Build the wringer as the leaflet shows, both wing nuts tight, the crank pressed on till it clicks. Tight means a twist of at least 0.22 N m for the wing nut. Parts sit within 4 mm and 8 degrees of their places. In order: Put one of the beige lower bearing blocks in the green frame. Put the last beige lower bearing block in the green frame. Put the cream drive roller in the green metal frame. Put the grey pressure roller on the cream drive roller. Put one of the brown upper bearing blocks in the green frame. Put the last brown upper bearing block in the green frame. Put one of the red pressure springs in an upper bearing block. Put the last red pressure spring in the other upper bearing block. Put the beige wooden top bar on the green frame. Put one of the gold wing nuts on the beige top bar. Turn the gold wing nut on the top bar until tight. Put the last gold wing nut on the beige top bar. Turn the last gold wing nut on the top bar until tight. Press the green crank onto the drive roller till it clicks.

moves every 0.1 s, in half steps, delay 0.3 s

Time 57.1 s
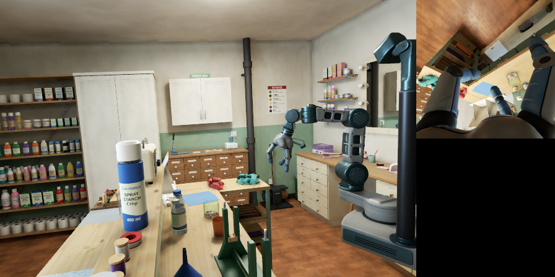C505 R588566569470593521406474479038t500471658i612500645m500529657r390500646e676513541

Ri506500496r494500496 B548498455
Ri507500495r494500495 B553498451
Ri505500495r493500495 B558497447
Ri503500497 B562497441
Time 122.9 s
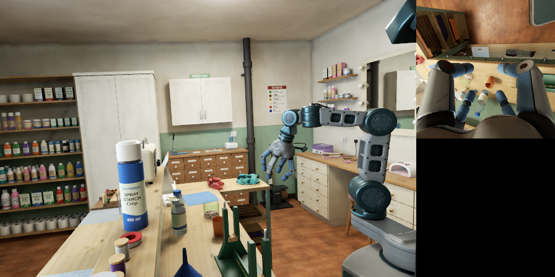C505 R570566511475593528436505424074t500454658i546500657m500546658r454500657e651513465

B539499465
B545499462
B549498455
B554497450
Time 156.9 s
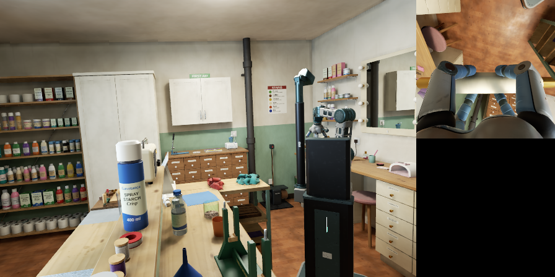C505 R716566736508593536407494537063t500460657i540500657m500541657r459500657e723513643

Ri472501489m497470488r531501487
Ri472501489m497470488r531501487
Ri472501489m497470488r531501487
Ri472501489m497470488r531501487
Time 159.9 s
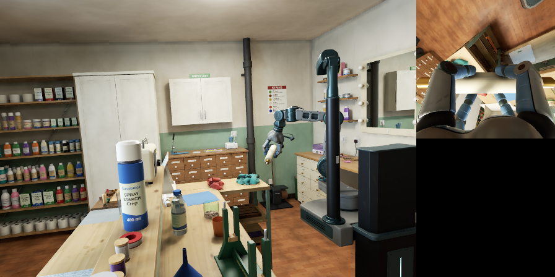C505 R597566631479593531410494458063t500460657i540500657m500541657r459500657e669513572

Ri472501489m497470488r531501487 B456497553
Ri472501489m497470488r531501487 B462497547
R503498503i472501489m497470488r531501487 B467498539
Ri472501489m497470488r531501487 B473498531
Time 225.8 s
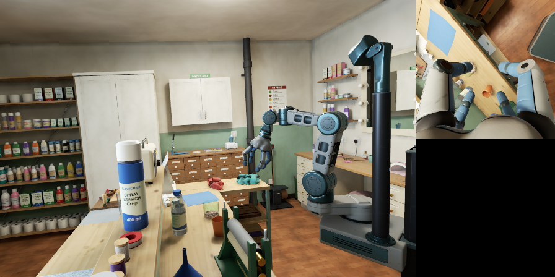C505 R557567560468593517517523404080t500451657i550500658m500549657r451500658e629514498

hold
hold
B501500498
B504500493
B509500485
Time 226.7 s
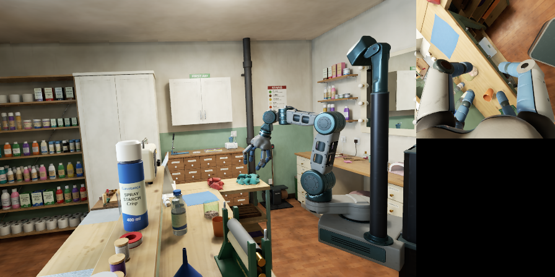C505 R558566566468593519517525405080t500451657i550500658m500549657r451500658e627514502

R501500503 B531499451
B535498443
B539498437
B542497433
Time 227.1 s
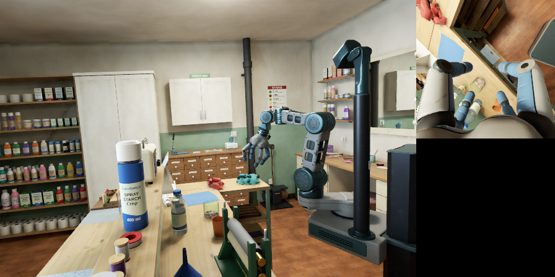C505 R561566586470593522506525403080t500451657i550500658m500549657r451500658e622514515

B544497429
B546497425
B548497423
R502500501500502500500 B549496420
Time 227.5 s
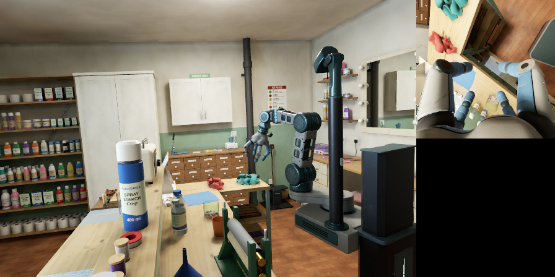C505 R570566619475593527488525404080t500451657i550500658m500549657r451500658e617514537

B550496418
B551496418
B551496419
B550496419
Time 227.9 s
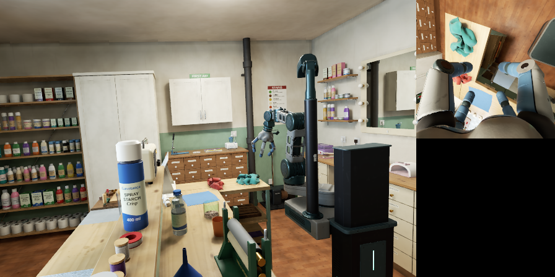C505 R591566656482593532465525410080t500451657i550500658m500549657r451500658e616514566

B550496420
B548496423
B546496426
B544496430
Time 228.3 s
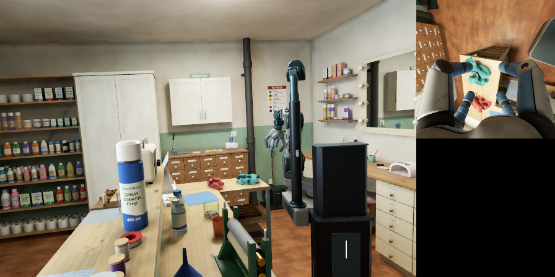C505 R621566690491593536443525422080t500451657i550500658m500549657r451500658e623514596

B541497435
B538497440
B535497445
B531498450
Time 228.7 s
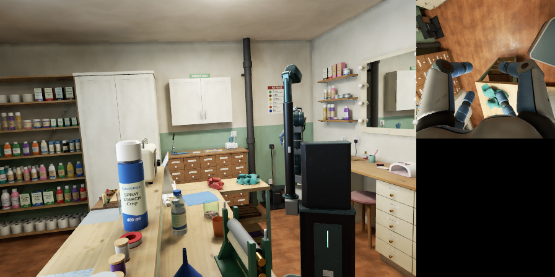C505 R656566713500593537426525437080t500451657i550500658m500549657r451500658e636514621

R500500500 B527498458
B523498464
B519499472
R498500499 B514499480
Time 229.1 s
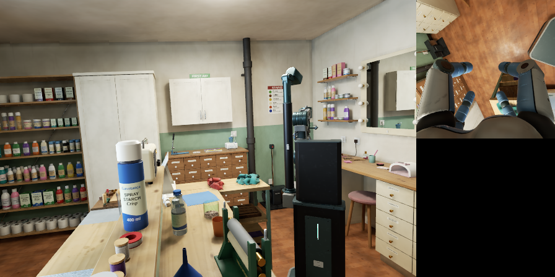C505 R685567725506593536417524451080t500451657i550500658m500549657r451500658e650514638

B509499486
R496498499502498501500 B504499492
hold
R501498498500500500500
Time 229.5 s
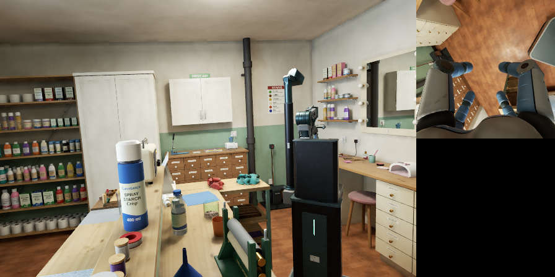C505 R701567729509593536412524459080t500451657i550500658m500549657r451500658e658514646

R500500500
hold
R500500500
hold
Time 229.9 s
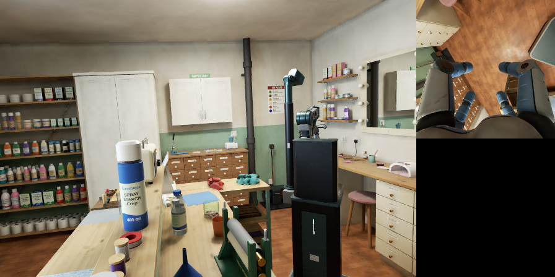C505 R703566730509593536412525459080t500451657i550500658m500549657r451500658e659514647

hold
hold
hold
B500500500
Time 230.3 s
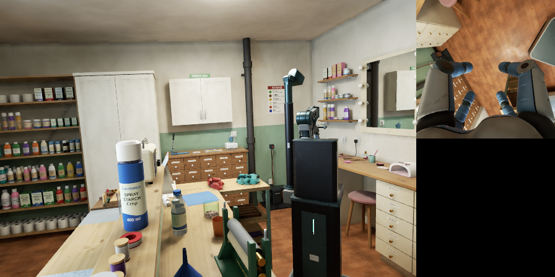C505 R703566730509593536412525459080t500451657i550500658m500549657r451500658e659514647

B502500502
B505500505
B509500508
B513500513
B516500517
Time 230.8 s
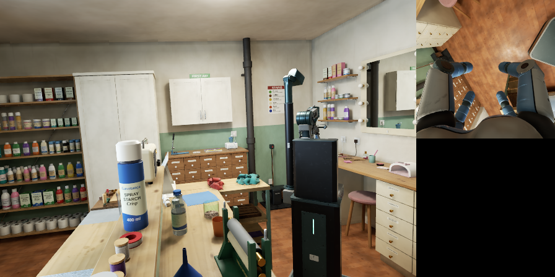C505 R703566730509593536412525459080t500451657i550500658m500549657r451500658e659514647

B519501521
B522501523
R499500502 B525501525
B529501528
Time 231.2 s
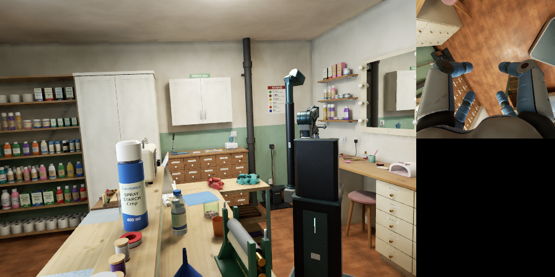C505 R704566735508593536413525458080t500451657i550500658m500549657r451500658e661514651

B532502532
B535502534
B538502535
R500500500 B541502536
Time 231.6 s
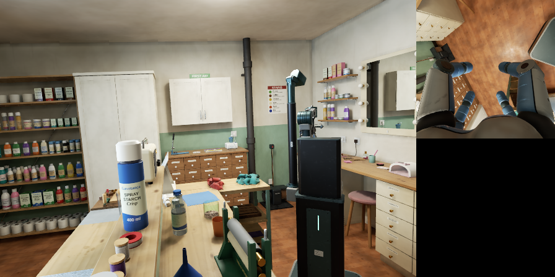C505 R702566746506593537415525453080t500451657i550500658m500549657r451500658e665514660

B544503538
B547503539
B550503540
B552503540
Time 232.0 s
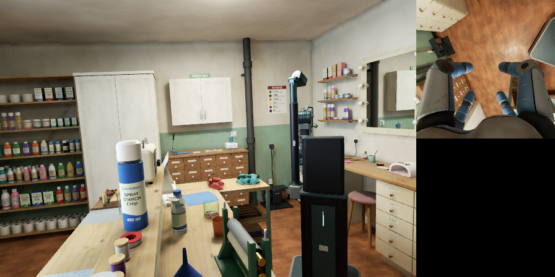C505 R697566762503593537420525445080t500451657i550500658m500549657r451500658e668514673

B554503542
B557504543
B559504545
B561504545
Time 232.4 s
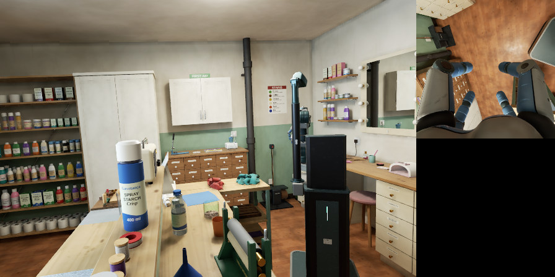C505 R689566783498593537428524435080t500451657i550500658m500549657r451500658e671514691

B563504545
B565504547
B566504548
B568504550
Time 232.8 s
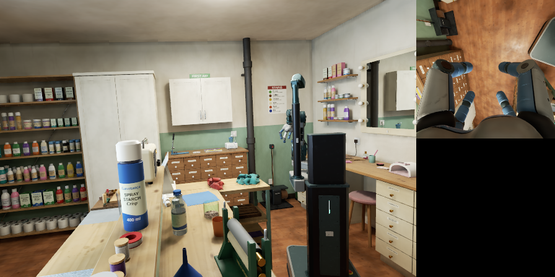C505 R676566807493593536438525426080t500451657i550500658m500549657r451500658e672514713

B570504552
B571504553
B572504554
B573504555
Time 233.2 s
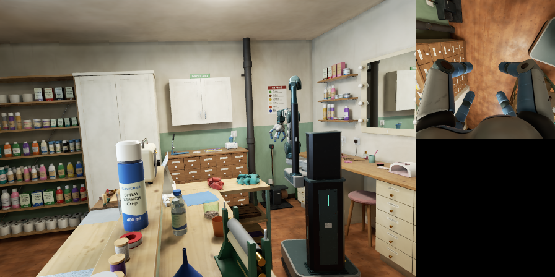C505 R659566831488593535450525417080t500451657i550500658m500549657r451500658e669514738

B574505556
B574505557
B575505556
B575505555
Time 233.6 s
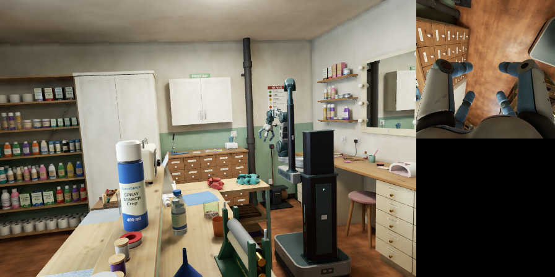C505 R637566855482593532465524410080t500451657i550500658m500549657r451500658e662514764

B576505556
B576504555
B576504554
B575504555
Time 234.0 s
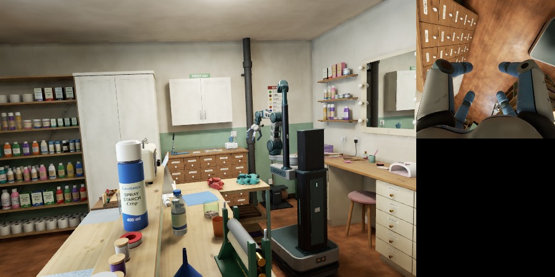C505 R608566874476593528482524405080t500451657i550500658m500549657r451500658e650514790

B575504556
B575504555
B574504555
B573504554
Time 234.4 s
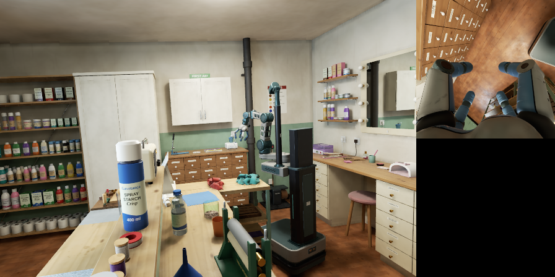C505 R577566888471593524499524403080t500451657i550500658m500549657r451500658e633514813

B573504553
B572503552
B570503551
R501500498 B569503552
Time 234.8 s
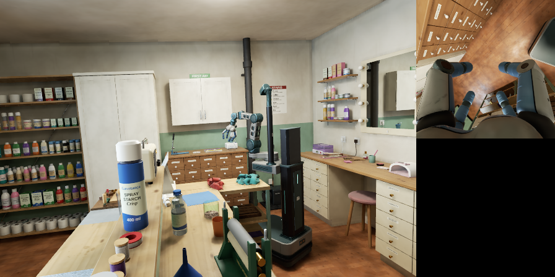C505 R544566897468593518516524404080t500451657i550500658m500549657r451500658e613514833

B567503552
B566503549
B564503548
B562503547
